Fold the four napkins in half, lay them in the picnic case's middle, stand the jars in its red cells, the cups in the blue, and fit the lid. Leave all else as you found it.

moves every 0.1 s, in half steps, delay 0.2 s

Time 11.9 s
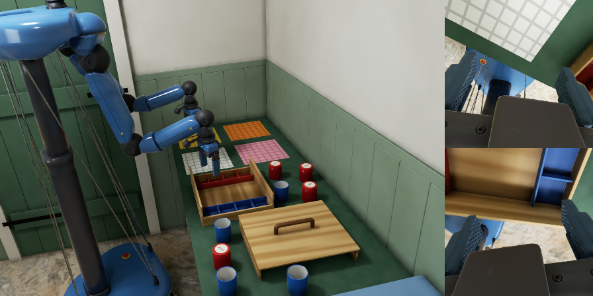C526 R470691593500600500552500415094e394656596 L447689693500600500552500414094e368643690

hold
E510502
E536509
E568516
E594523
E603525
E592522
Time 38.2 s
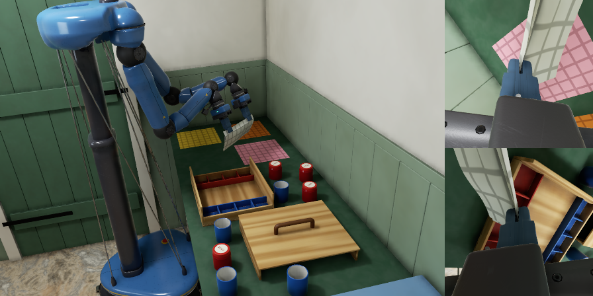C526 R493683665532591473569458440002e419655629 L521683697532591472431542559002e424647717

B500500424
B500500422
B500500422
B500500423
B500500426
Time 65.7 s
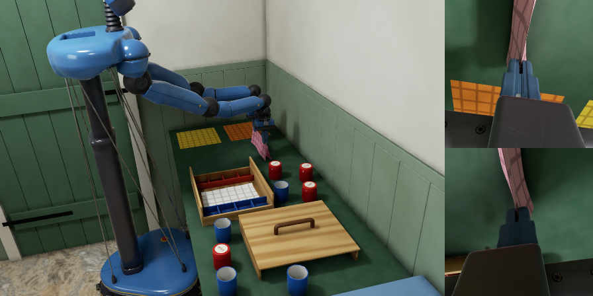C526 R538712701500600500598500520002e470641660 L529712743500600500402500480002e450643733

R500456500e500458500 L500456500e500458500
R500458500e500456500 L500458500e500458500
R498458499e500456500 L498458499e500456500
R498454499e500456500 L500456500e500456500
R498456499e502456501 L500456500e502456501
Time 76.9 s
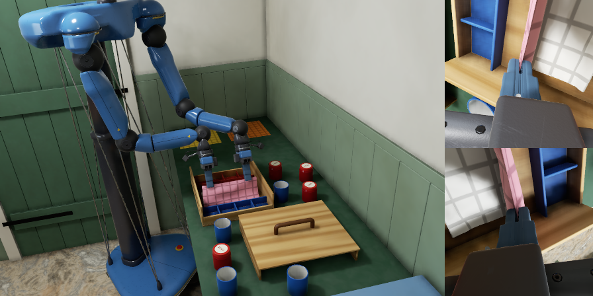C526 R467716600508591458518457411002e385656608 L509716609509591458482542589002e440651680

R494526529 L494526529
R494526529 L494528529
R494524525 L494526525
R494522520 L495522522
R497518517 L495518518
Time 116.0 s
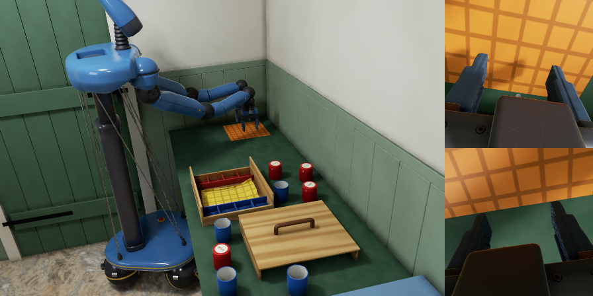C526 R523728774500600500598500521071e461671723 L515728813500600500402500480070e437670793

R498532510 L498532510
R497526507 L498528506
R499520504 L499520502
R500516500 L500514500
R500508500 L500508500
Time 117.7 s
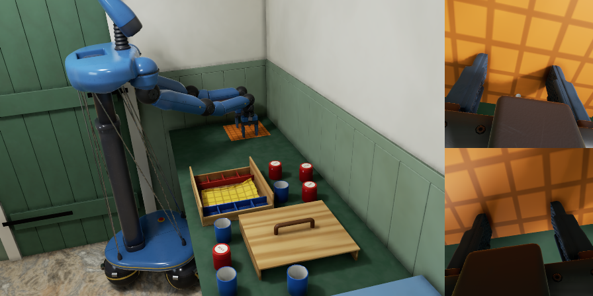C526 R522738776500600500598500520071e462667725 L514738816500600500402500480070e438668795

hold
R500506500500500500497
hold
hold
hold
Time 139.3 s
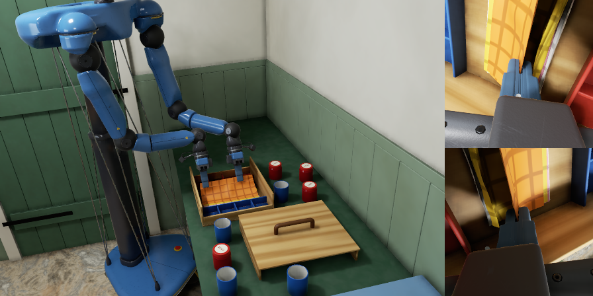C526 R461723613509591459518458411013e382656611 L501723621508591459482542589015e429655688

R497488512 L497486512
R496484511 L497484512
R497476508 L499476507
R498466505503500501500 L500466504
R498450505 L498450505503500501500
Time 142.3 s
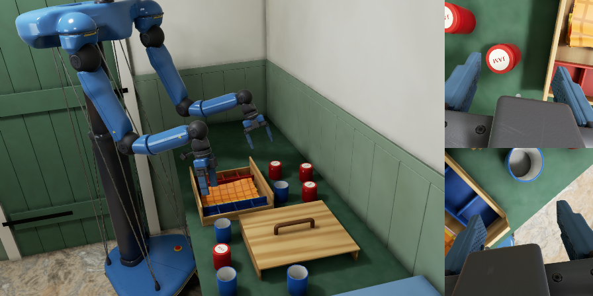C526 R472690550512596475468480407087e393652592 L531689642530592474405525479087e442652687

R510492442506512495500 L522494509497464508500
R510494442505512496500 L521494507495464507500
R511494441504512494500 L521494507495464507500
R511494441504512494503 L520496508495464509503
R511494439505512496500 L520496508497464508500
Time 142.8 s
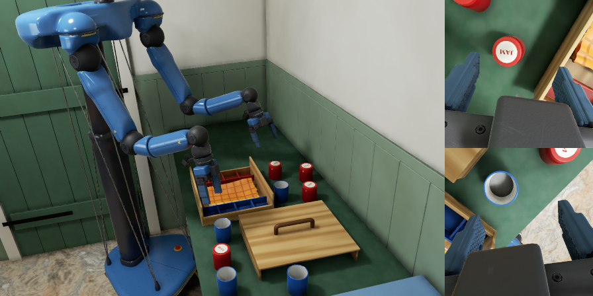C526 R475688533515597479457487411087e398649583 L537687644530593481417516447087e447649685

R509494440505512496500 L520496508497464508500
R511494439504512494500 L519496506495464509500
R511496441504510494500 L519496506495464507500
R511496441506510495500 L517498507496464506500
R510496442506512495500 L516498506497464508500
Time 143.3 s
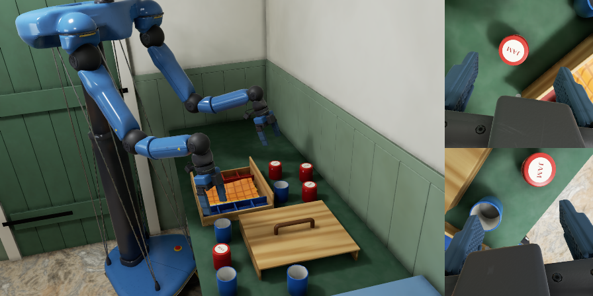C526 R478687517517597481446493416090e404642573 L542686646528595487439507421090e454645683

R509498449505510496500 L515498504496470506500
R509498458503508496500 L513498505496476506500
R507498468501506497500 L509500505497480504500
R503498479501504497500 L505498502499486503500
R500498491 L501500502499494503500
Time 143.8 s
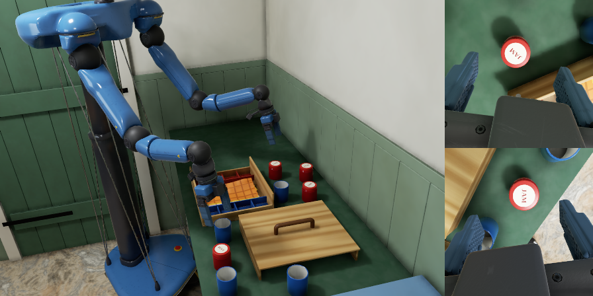C526 R481687503520597484439500421090e409635564 L547686648525596492464501407090e459642681

hold
hold
hold
hold
hold
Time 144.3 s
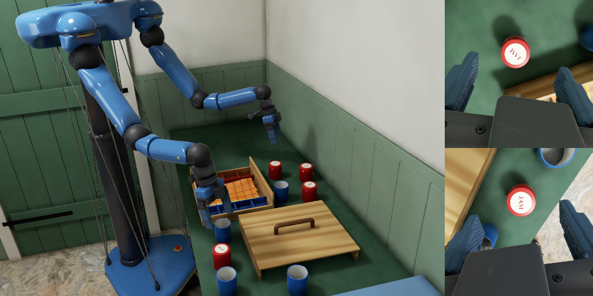C526 R481687501520597484438500422090e409634563 L547686648524597492468500405090e459641681

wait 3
R501504502 L498502501
R501514502e500516500 L500514500e498516501
R500530500e500534500 L500532500e500534500
R500544500e500544500 L500544500e498544501
R502552499e500544500 L500552500e498544501
R500550500e500542500 L500550500e498544501
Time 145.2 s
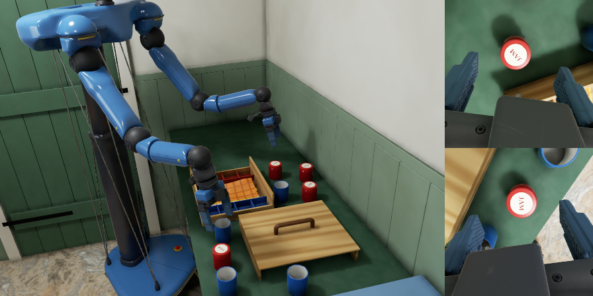C526 R481692501520597484438500422090e409640563 L547691648524597492468500405090e459647681

R498542501e500542500 L500542500e498542501
R498538501e500542500 L500538500e500542500
R498542501e500542500 L498542501e498544501
R500538500e500542500 L498538501e498542501
R500524500e500538500 L500524500e500538500
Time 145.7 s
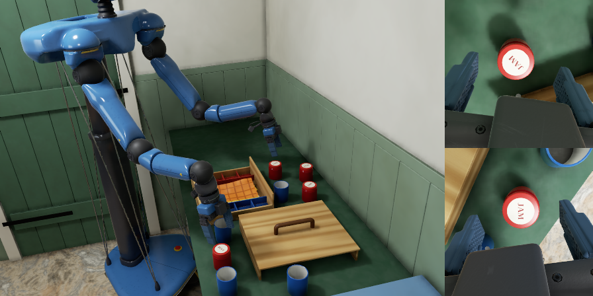C526 R481703501520597484438500422090e409650563 L547703648524597492468500405090e459657681

hold
hold
hold
hold
hold
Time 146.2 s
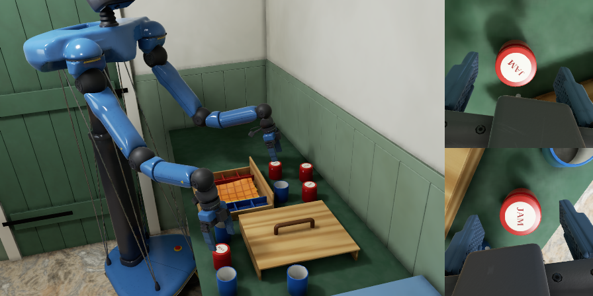C526 R481709501520597484438500422090e409657563 L547708648524597492468500405090e459664681

R500512500 L500514500
R500526500 L500526500
R500540500 L500540500
R498550501 L498550501
R498554501 L499556503499500498500
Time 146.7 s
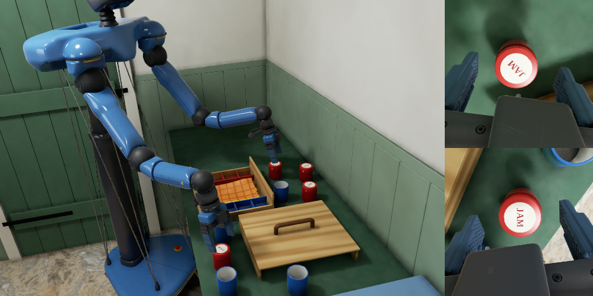C526 R481713501520597484438500422090e409657563 L547712648524597492468500405090e459664681

R498552501 L499554503
R500542500497502499500 L498544501
R500530500 L498530501
R499514503500500500500 L500516500
hold
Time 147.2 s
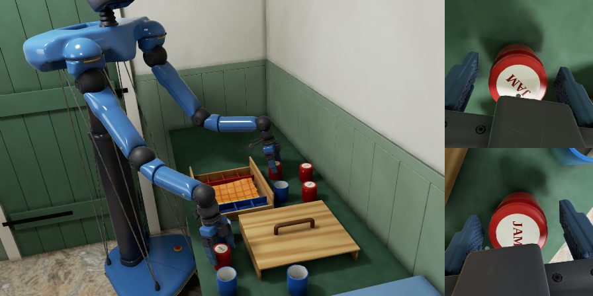C526 R481726501520597483437500422090e410656563 L547726648525597492468500405090e458665682

R498500501
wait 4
L501500502
hold
hold
hold
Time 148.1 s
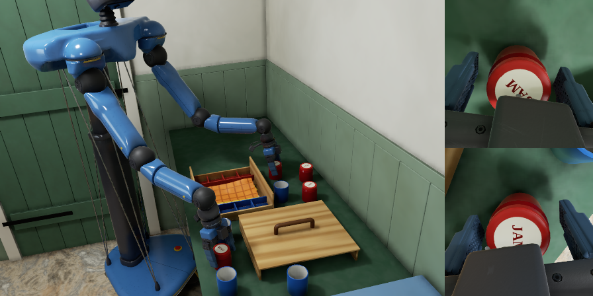C526 R481727501520597484437500422090e410656563 L547727648525597492468500405090e458665682

R500498500500500500492 L498498501500500500492
hold
L500500500
R500500500
R500500500500500500492 L500500500500500500492
R500500500500500500492
R500500500500500500492 L498498501500500500492
R500498500500500500492
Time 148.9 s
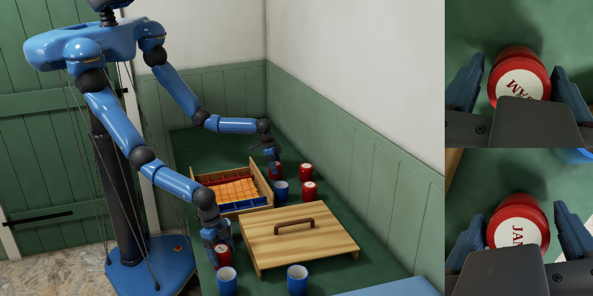C526 R481727501520597484437500422074e410656563 L547727648525597492468500405076e458665682

R498498501500500500492 L500500500500500500492
R498500501500500500492
L501500502500500500492
hold
R500500500500500500492
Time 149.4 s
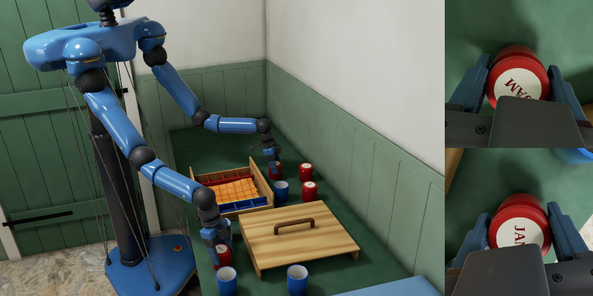C526 R481727501520597484437500422064e410656563 L547727648525597492468500405064e458665682

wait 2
R500486500 L500486500
R500470500 L500470500
R501448502 L500450500
R502434508 L498434501500498500500
R507426528500496500500 L496424502
R511428550500492500500 L496424502
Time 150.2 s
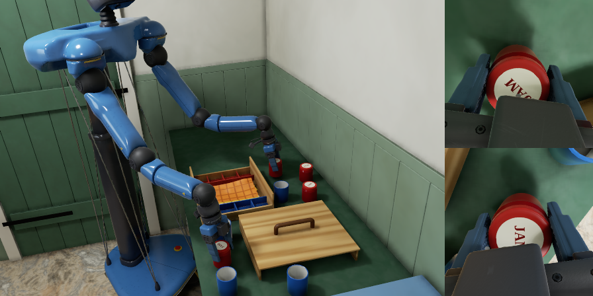C526 R481720502520597484437500422064e409658564 L547720648524597492468500405064e458665682

R515440573500488500500 L496436502
R517456585500488500500 L496450502
R511470592500486500500 L496464502
R502480597500484500500 L495472503
R494488598500482500500 L490478503
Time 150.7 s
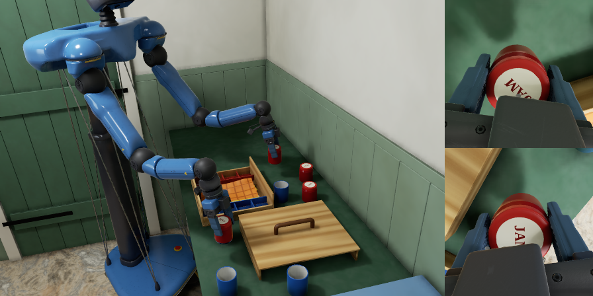C526 R485705519521597485444500417064e407664574 L546704649525597492469500405064e459664681

R486496600500482500500 L487484502
R484498599502482499500 L486488503
R483500597502480499500 L484490503
R483500597500480500500 L481492502
R482500600500480500500 L479492502
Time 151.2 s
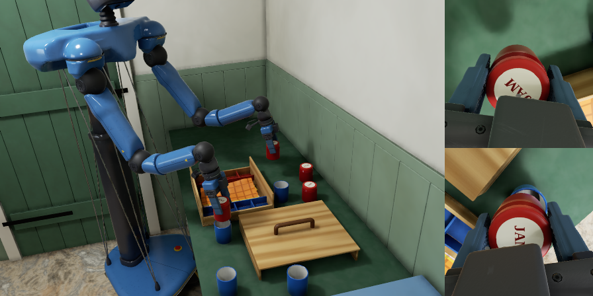C526 R482703545524596489459500409064e399672586 L544699649525597492469500405064e457665682

R482498600500480500500 L477492502
R481498598501480502500 L477492502
R480500596501480502500 L477492502
R481500598502480499500 L477494502
R481500598502480499500 L474494501
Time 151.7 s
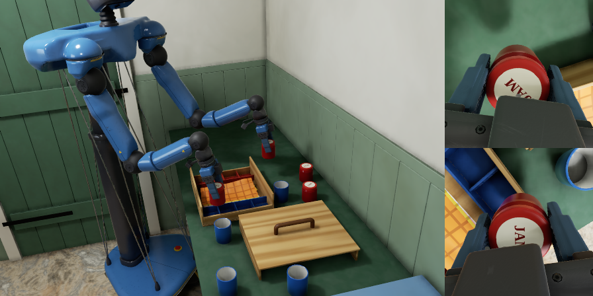C526 R478703569525597493475499403064e392676595 L539698650525597492469500405064e454667683

R480498596500480500500 L476494501
R480498596500482500500 L479496502
R480500596502482499500 L479496503
R479502595502482499500 L481496502
R475504595500484500500 L483498502
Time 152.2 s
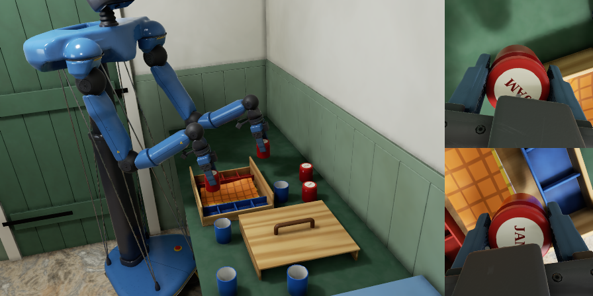C526 R472703599526597498495499400064e383679603 L532697650525597492469500405064e449670684

R472504594500486500500 L485498501
R467508592501486502500 L485496501
R460514588501484502500 L485496501
R458518583502484499500 L482496500
R463528565502488499500 L480498501
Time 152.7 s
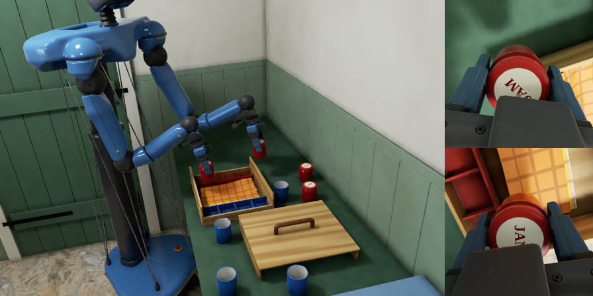C526 R465706625526597502510499400064e377680607 L528697650525597492469500405064e446672685

R468534544500490500500 L480498501
R476534525500492500500 L484498499
R484526512 L488498499
R491514504 L494496501
hold
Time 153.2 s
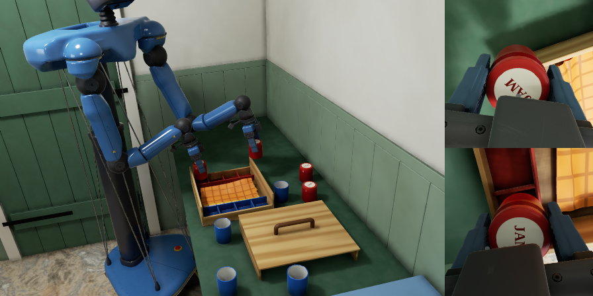C526 R456714638526597505520499402064e370681606 L523698650525597492469500405064e443673685

hold
hold
R498498501
R498502501
R498506501
R498506501
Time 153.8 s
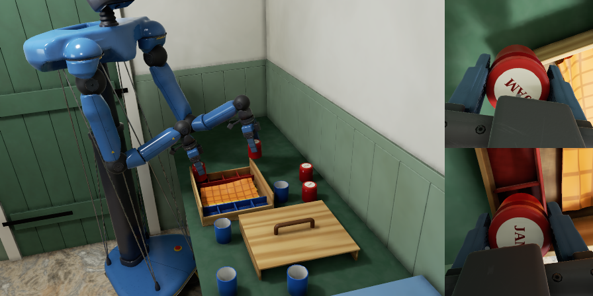C526 R456716638526597505520500402064e369681606 L523697651524597492469500405064e443674686

R498508501
R497510499
R497508499
R498508501
R498508501
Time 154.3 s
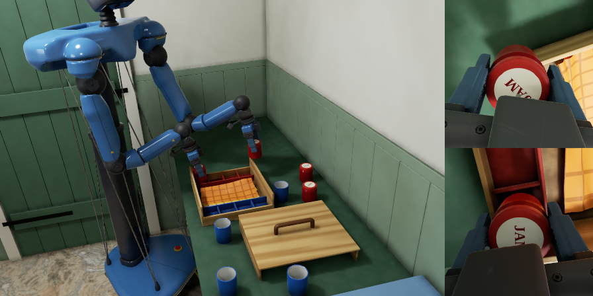C526 R455719638526597505520500402064e368681606 L523697650524597492469500405064e443674686

R498508501
R500508500
R500508500
R497508499
R497508499
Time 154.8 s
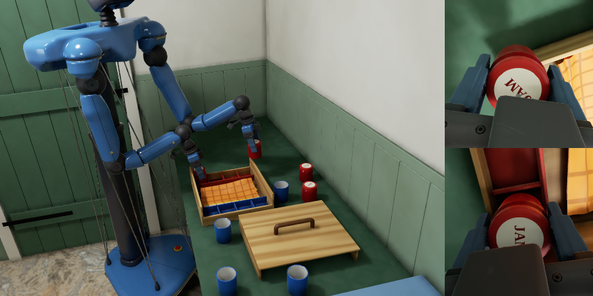C526 R456722639526597505520500402064e368681606 L523697650524597492469500405064e443674686

R498508501
R498508501
R500508500
R500510500
R498506501
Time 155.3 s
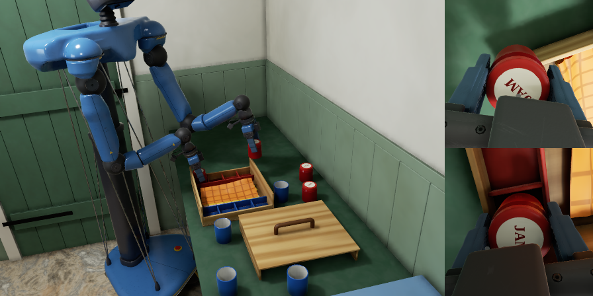C526 R455725638526597505520500402064e367681605 L523697650524597492469500405064e443674686

R498498501
hold
hold
hold
hold
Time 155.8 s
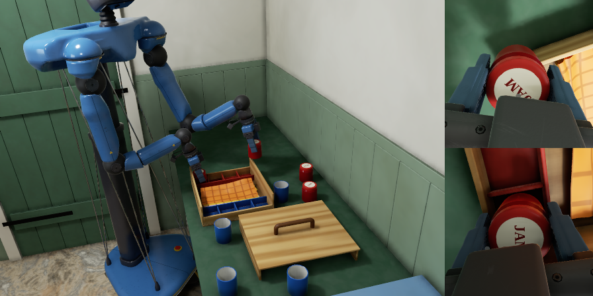C526 R455725639526597505520500402064e367681605 L523697650524597492469500405064e443674686

hold
R500500500500498500516
hold
hold
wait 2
R498498501
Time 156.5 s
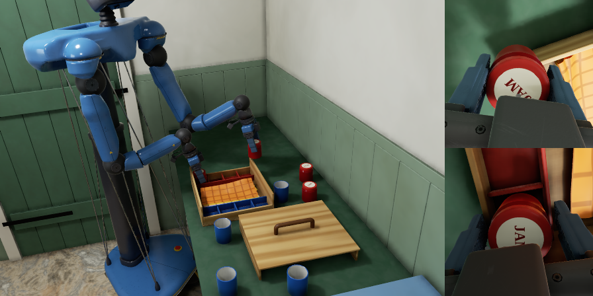C526 R455725639526597505521500402080e367681605 L523697651525597492469500405064e443674686

hold
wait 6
R499488498500502500500
R499474498
R502458499
R502446499
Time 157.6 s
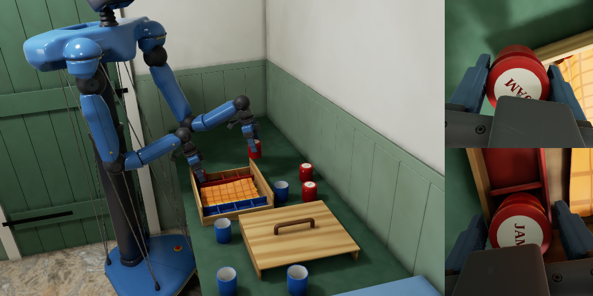C526 R455723638526597505520500402080e368681606 L523697650525597492469500405064e443674686

R501434493
R499428480500502500500 L496496500
R492444457500508500500 L483498497
R484466435501516502503 L469498495
R475480421501522502500 L456498492
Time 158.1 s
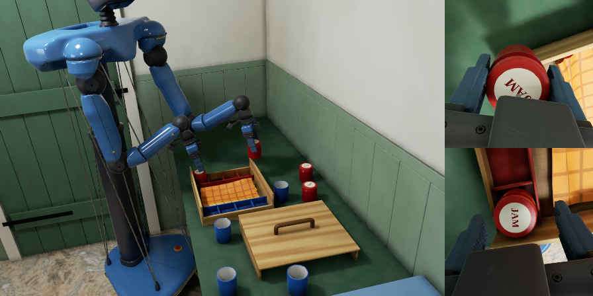C526 R455706634526596504517500402080e370681606 L522697650524597492469500405064e442674686

R471488418498526501504 L447498492500502500500
R470492419497528499500 L443500492
R469496422498526501500 L442502490
R469498422500526500500 L442504490
R471498421500524500504 L439506489
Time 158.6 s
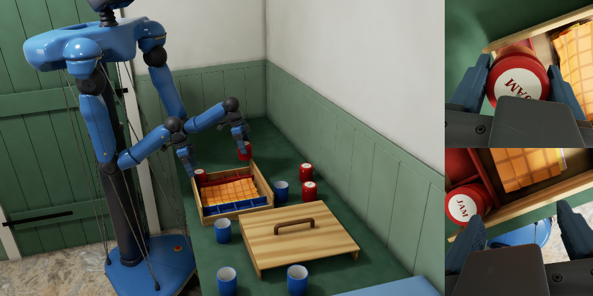C526 R448703612526597499494500400084e361681603 L508698648525597492468500405064e432677688

R468500420498524501500 L434512488
R468500420498522501500 L431518487
R467500423498522501500 L429524488
R467500423498522501500 L434528488
R467500423499520498500 L444528489
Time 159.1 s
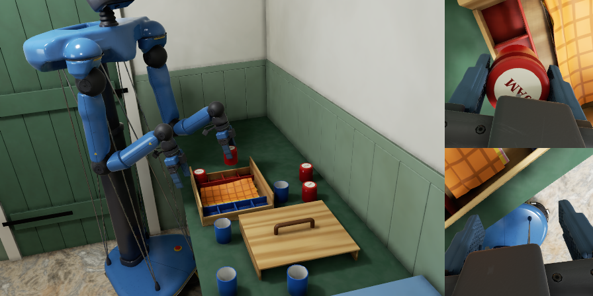C526 R439703590524597493472500404088e354680605 L490703645525597492468500405064e419680694

R467500423499518498503 L452528492
R466500421498518501500 L458528491
R469500422498518501500 L463528493
R474500433498516501500 L471524494
R477500444498512501500 L478520495
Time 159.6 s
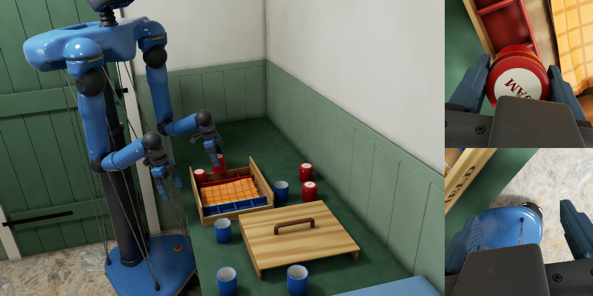C526 R431703570523597489457500410091e352680608 L478710642525597492468500405064e411681700

R482500458498510501500 L486514498
R488498470500506500500 L491510500
R495498485
hold
hold
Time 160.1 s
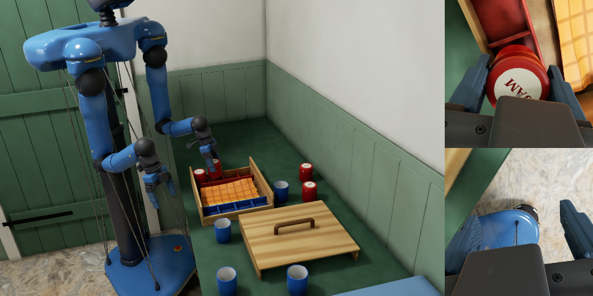C526 R426703558522597487449501414091e356680609 L473715641525597492468500405064e408681703

L500498500
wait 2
L499500498
L499506498
L499508498
L498508501
L498508501
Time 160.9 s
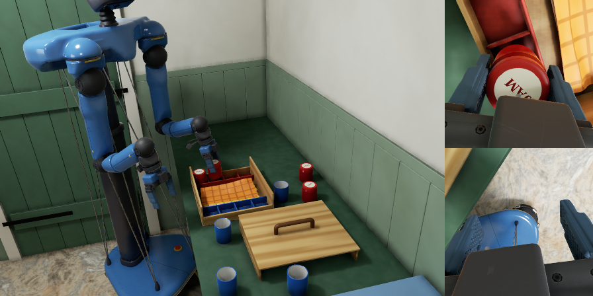C526 R426703558522597487449500414091e356680609 L473716641524597492468500405064e408681703

L498510501
L500508500
L500508500
L500508500
L498510501
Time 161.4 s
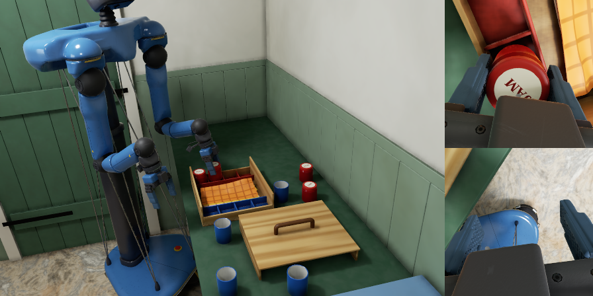C526 R426703558522597487449500414091e356680609 L474719641525597492468500405064e407681704

L498508501
L498508501
L500508500
L500508500
L500508500
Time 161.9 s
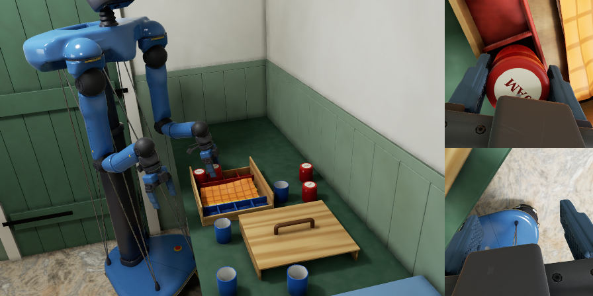C526 R426703558522597487449500414091e356680609 L473722641525597492468500405064e407681704

L498510501
L498508501
L500508500
hold
L500498500
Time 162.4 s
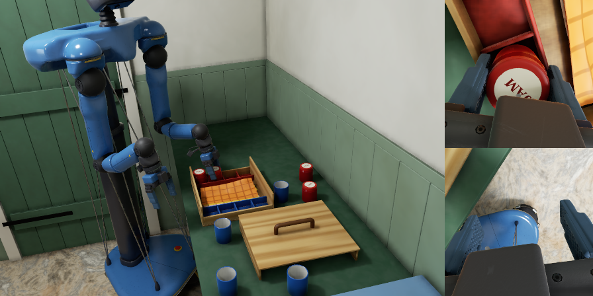C526 R426703558522597487449500414091e356680609 L473725641525597492468500405064e406681705

hold
hold
hold
hold
hold
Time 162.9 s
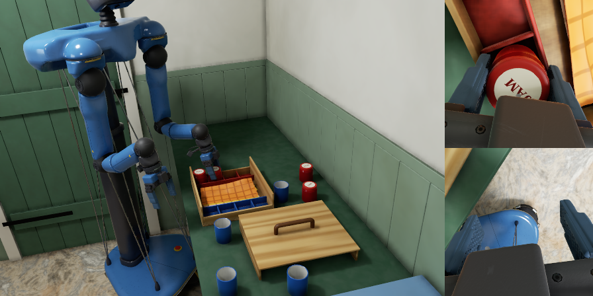C526 R426703558522597487449500414091e356680609 L473725641524597492468500405064e406681705

L500500500500500500516
hold
hold
hold
hold
hold
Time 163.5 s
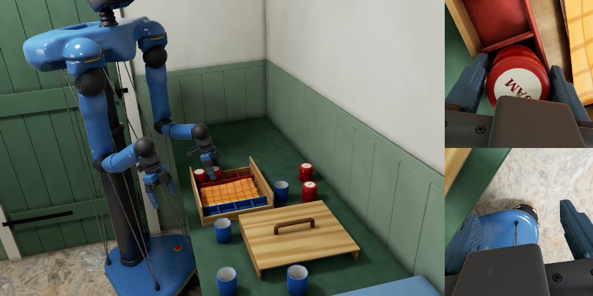C526 R426703558522597487449500414091e356680609 L473725641525597492468500405080e406681705

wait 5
L499498498
hold
hold
L500486500
L501468502
L505450502
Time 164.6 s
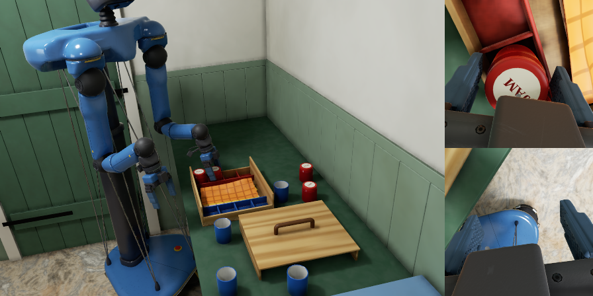C526 R426703558522597487449500414091e356680609 L473725641525597492468500405080e407681705

L513438498500500500503
L534430492
L559432485500500500506
L581452479499502498500
L594476474498504496508
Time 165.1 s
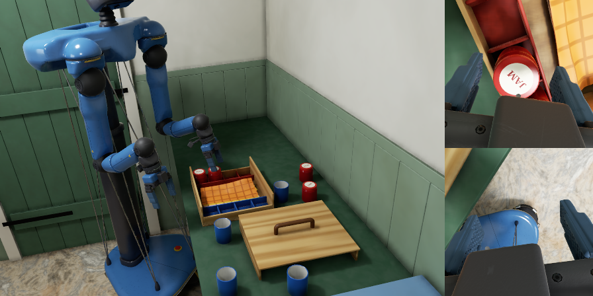C526 R426702558522597487449500414091e356680609 L479709640525596492468500405080e414681697

L601488475498508492500
L601490475497510490500
L601492475496510491500
L601496475496510491500
L601498475496508491500
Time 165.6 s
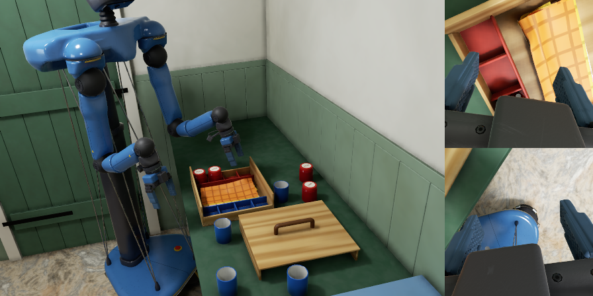C526 R426703558522597487449500414091e356680609 L502704634528595489463500407088e428678687

L602500473497506493500
L602502473497506493500
L601506473497506493500
L601510473497506495500
L599512474497506495500
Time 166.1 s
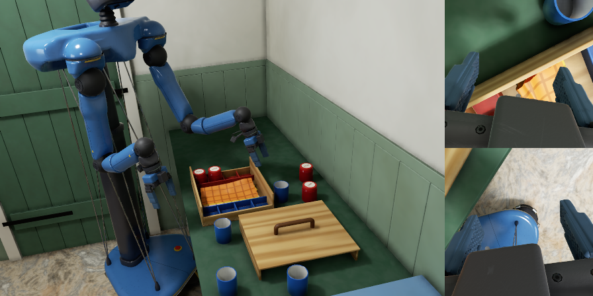C526 R426703558522597487449500414091e356680609 L531703627533593483456500410088e446670678

L584512477497504495500
L568510480497502495500
L550508485498502496500
L534506488
L517504494
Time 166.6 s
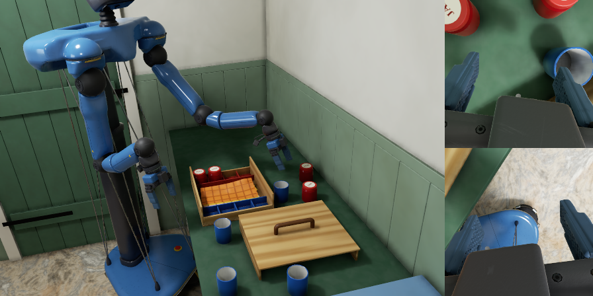C526 R426703558522597487449500414091e356680609 L557706620537591480452500412088e466655670

hold
hold
hold
B501498502
B505492508
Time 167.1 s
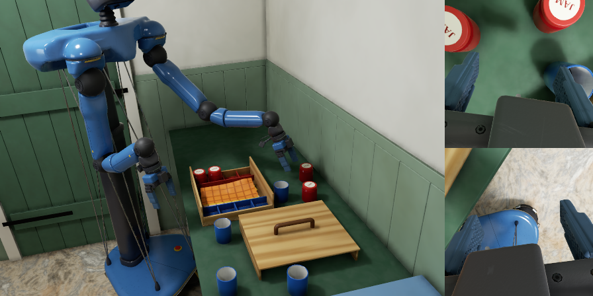C526 R426703558522597487449500414091e356680609 L560707619537591480452500412088e468653669

B510483516
B515474525
B520466533
B524460540
B528454545
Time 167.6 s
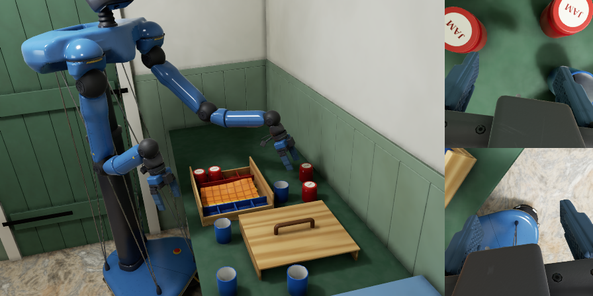C526 R434702551523597488455500411091e361680596 L564707622538591482459499409088e468653664

B531450550
B534447554
B535445556
B536444557
B535444557
